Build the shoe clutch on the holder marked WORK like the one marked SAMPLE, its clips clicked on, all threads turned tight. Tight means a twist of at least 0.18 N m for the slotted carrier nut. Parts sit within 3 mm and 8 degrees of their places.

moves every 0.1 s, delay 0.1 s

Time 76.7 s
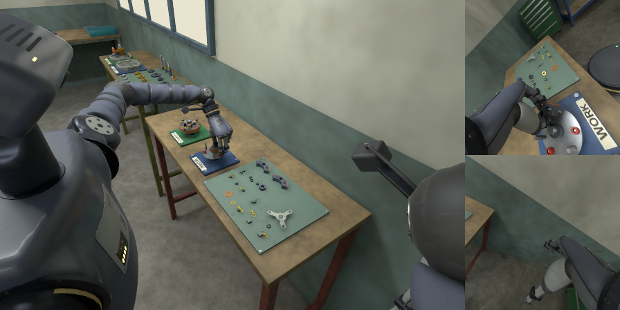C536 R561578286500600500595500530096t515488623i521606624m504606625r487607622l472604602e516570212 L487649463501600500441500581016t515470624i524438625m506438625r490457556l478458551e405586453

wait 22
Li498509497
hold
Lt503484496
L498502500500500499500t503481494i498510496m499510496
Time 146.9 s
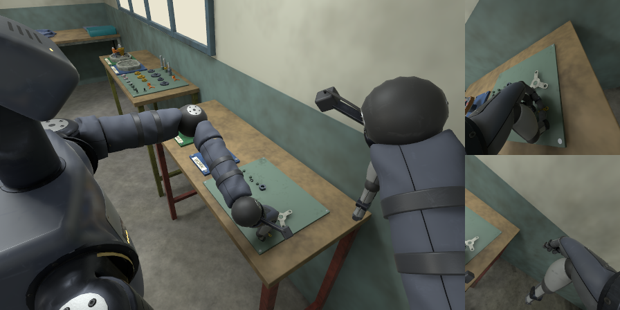C536 R563578326500600500583500556096t515488623i521606624m504606625r487607622l472604602e540570243 L527666373500600500443500418000t517464606i519445608m506457569r490460561l479461555e470590416

L499492500
L499493499i500504498m500500497r500499498l500499498
L498495499
L497497499
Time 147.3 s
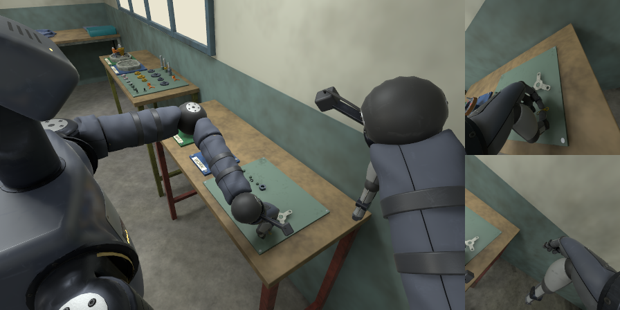C536 R563578326500600500583500556096t515488623i521606624m504606625r487607622l472604602e540570243 L527663373500600500443500418000t517464606i519446607m507456566r490460559l479460553e470588416

Lt501496498m500499499r500498499l500499499
hold
L500500500
hold
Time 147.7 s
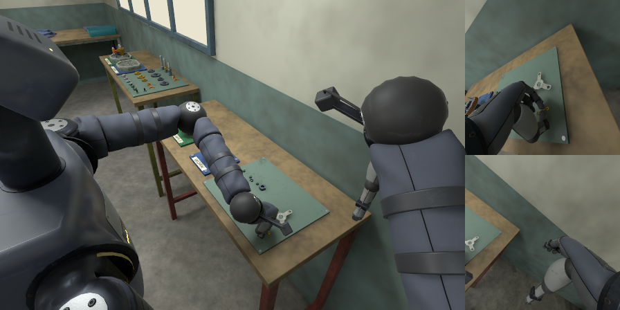C536 R563578326500600500583500556096t515488623i521606624m504606625r487607622l472604602e540570243 L526662373500600500443500418000t518464607i519446607m507456564r490458557l478459552e470588416

hold
L497499500500506500500
L495498500500511500500
L493498500500515500500e493489511
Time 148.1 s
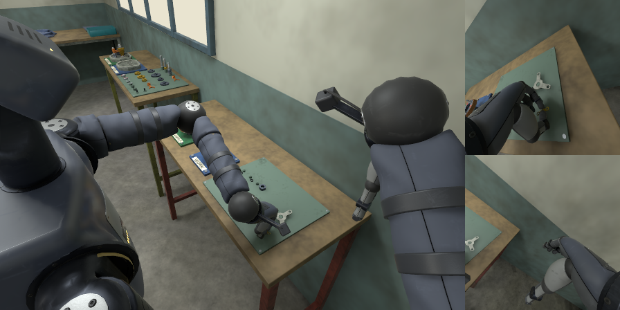C536 R563578326500600500583500556096t515488623i521606624m504606625r487607622l472604602e540570243 L525662373500600500437500423000t518464607i519446607m507456564r490458557l478459552e469587418

L493499500500516500500
L494500501500514500500
L495501500500511500500
L497501500500506500500
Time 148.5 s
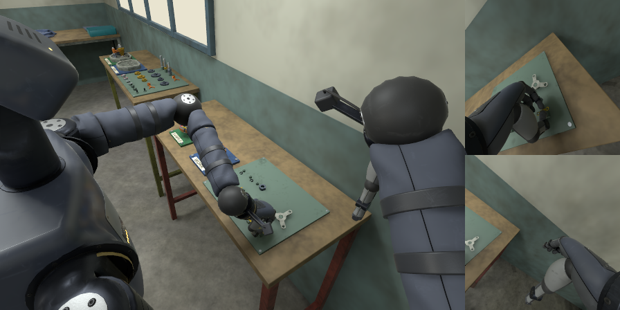C536 R563578326500600500583500556096t515488623i521606624m504606625r487607622l472604602e540570243 L522662373500600500422500438000t518464607i519446607m507456564r490458557l478459552e466584423

hold
hold
hold
hold
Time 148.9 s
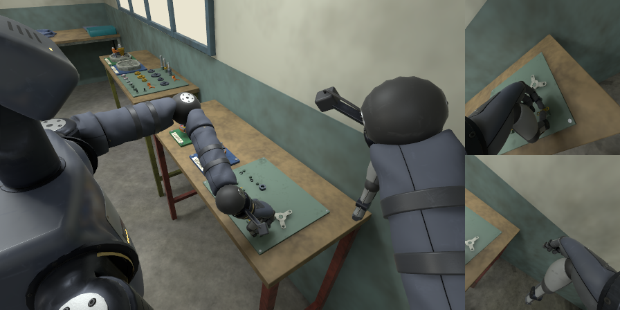C536 R563578326500600500583500556096t515488623i521606624m504606625r487607622l472604602e540570243 L522662373500600500421500439000t518464607i519446607m507456564r490458557l478459552e465584423

hold
hold
L500503501
L500506501
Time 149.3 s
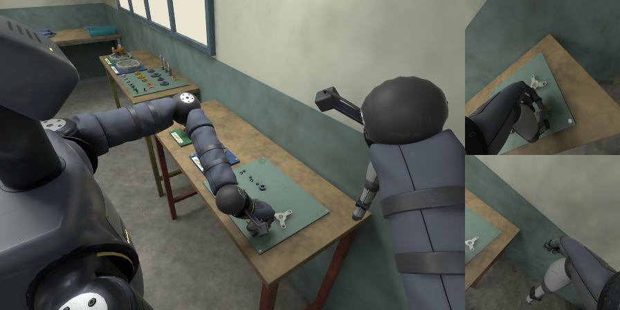C536 R563578326500600500583500556096t515488623i521606624m504606625r487607622l472604602e540570243 L522662373500600500421500439000t518464606i519446607m507456564r490458557l478459552e465584423

L500506501
L500504500
L500503500
L499502500
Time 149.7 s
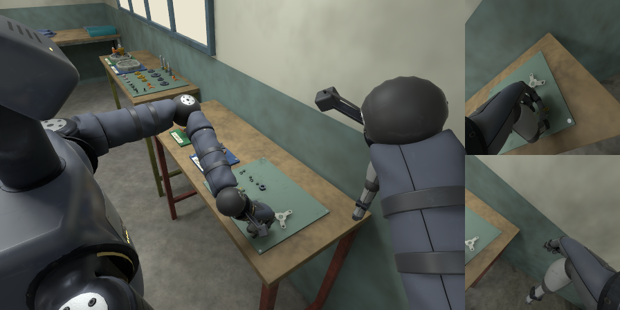C536 R563578326500600500583500556096t515488623i521606624m504606625r487607622l472604602e540570243 L522665373500600500421500439000t518464606i519446607m507456564r490458557l478459552e465585423

L499502500
hold
hold
hold
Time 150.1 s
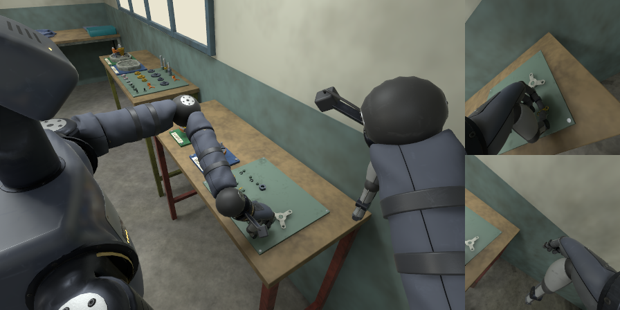C536 R563578326500600500583500556096t515488623i521606624m504606625r487607622l472604602e540570243 L522665373500600500421500439000t518464606i519446607m507456564r490458557l478459552e465586423

Lt500498499i500502499
Lt500500501i500501500
Lt500502500i500498500
Lt500503500i500497500
Lt500504500i499496500
Lt500505500i499494500m500501503r500500502l500500502
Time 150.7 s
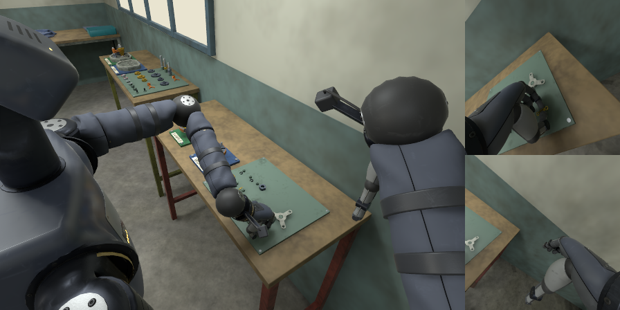C536 R563578326500600500583500556096t515488623i521606624m504606625r487607622l472604602e540570243 L522665373500600500421500439001t518466606i519443607m507456564r490458557l478459552e465586423

Li499495500m500501506l501502503
Lt500504500m500500506r500502506l501503503
Lt500500501i500498500m500500506l500501503
Lt500499500m500500502r499500504l500500502
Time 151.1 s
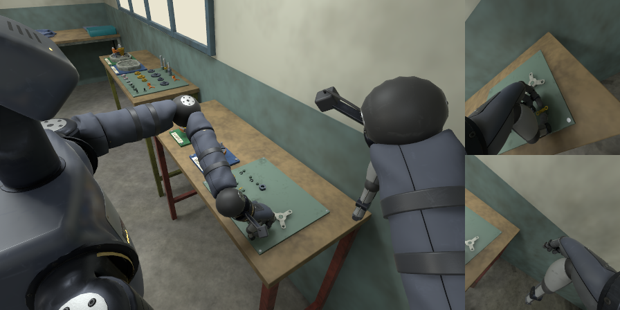C536 R563578326500600500583500556096t515488623i521606624m504606625r487607622l472604602e540570243 L522665373500600500421500439009t518471606i518438607m507456570r491459561l479461555e465586423

L500498500m500500502r500500502l500500502
L500496500m500500502r500500502l500500502
L500492500
L500487500m500500502r500500502l500500502
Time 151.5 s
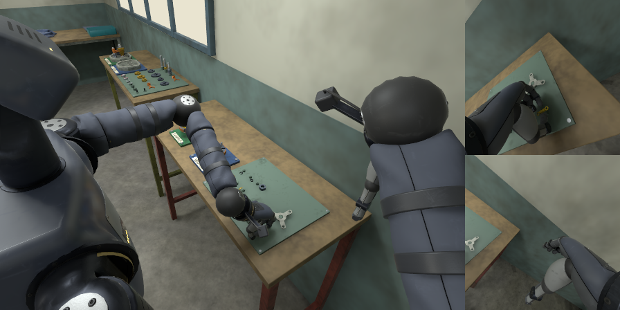C536 R563578326500600500583500556096t515488623i521606624m504606625r487607622l472604602e540570243 L522664373500600500421500439007t518469606i518437607m507457572r490459564l478461557e465585423

L500480500e499487502
L500474500e499482503
L500473500l501500501e498481502
L499476500
